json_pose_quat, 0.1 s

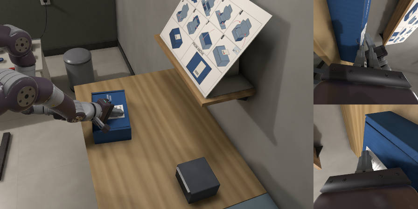R 561 195 89, 77 31 -56, -52 -20 -83, 0. L 427 239 98, 94 -34 -10, 10 -1 100, 13. Base. Camera 421 -530 846, 28 66 -69, 94 -34 5
{"right": {"position": [0.561, 0.195, 0.089], "rotation": [0.389, -0.730, 0.497, -0.262], "gripper": 0.000}, "left": {"position": [0.427, 0.239, 0.098], "rotation": [0.555, 0.601, 0.433, 0.380], "gripper": 0.013}, "base": [0.000, 0.000, 0.000]}

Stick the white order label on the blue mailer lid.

{"right": {"position": [0.561, 0.194, 0.085], "rotation": [0.386, -0.732, 0.499, -0.259]}, "left": {"rotation": [0.555, 0.601, 0.432, 0.380]}}
